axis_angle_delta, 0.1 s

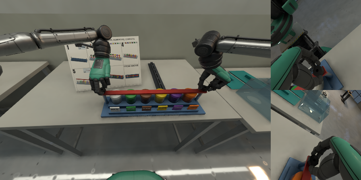R 466 -353 120, 0 0 -100, -13 -99 0, 25, tips 14 26 124, 24 67 127, 6 64 125, -10 43 56, -22 41 51. L 470 137 123, 0 0 -100, 99 -13 0, 26, tips 14 -26 124, 24 -66 126, 6 -67 126, -10 -42 56, -22 -42 51. Base. Head -2 34. Camera 161 -4 410, 72 -3 -70, -4 -100 1

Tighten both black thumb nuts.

right position: 0.1 0.1 0.0; rotation: 0.00 0.00 1.00 24.2; gripper: 2.8; thumb: 0.0 -0.2 0.0; index: -0.1 0.1 0.0; middle: 0.0 0.2 0.0; ring: 0.0 0.0 0.0; little: 0.1 0.0 0.0
left position: 0.0 0.0 -0.1; rotation: 0.00 0.00 1.00 24.3; gripper: 2.8; thumb: 0.1 0.2 0.0; index: -0.1 -0.2 0.0; middle: 0.0 -0.1 0.0; ring: 0.0 0.0 0.0; little: 0.0 0.0 0.0
base: 0.0 0.0 0.0
head: 0.2 -0.1
